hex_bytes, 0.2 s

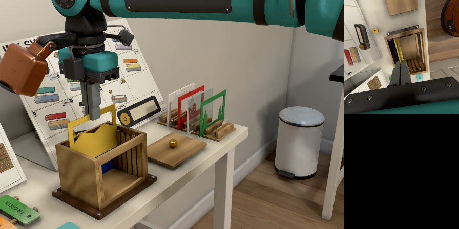R -155 286 703, 0 100 0, 80 0 -60, 1. Camera 1247, 0 38 92, 100 1 0

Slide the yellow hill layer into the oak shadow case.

80080393F7FB8067FEFFF
